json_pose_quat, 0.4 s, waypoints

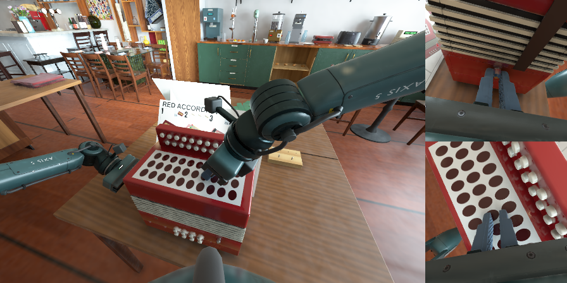R 354 2 246, 27 43 -86, 85 -53 0, 12. L 430 198 84, -25 -82 -51, -95 30 -1, 11. Base. Head -1 38. Camera 115 0 521, 79 -1 -62, -2 -100 0
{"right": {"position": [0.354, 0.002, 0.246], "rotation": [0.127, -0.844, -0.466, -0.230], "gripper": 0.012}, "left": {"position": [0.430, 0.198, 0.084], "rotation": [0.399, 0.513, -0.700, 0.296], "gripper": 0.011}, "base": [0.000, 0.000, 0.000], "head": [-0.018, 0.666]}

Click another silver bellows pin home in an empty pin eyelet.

{"right": {"position": [0.354, 0.001, 0.230], "rotation": [0.129, -0.846, -0.466, -0.224]}, "left": {"position": [0.431, 0.202, 0.085], "rotation": [0.417, 0.504, -0.692, 0.305], "gripper": 0.026}, "head": [-0.010, 0.665]}
